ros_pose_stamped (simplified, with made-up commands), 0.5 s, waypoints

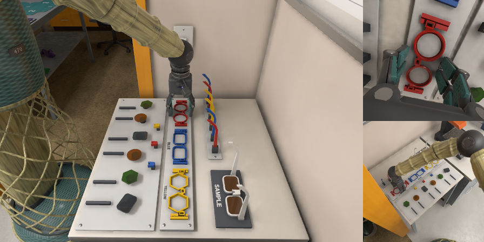R 729 156 23, 0 0 -100, -95 -32 0, 66. Base. Camera 990 -554 592, -26 72 -64, 94 34 0
pose: {position: {x: 0.7290, y: 0.1560, z: 0.0234}, orientation: {x: -0.812, y: 0.583, z: 0.001, w: 0.000}}
gripper: {position: 0.0659}
base: {forward: 0.0000, left: 0.0000, turn_left: 0.000}

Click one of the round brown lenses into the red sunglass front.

pose: {position: {x: 0.6829, y: 0.1246, z: 0.0613}, orientation: {x: -0.812, y: 0.583, z: 0.001, w: 0.001}}
gripper: {position: 0.0629}
base: {forward: 0.0002, left: 0.0000, turn_left: 0.000}
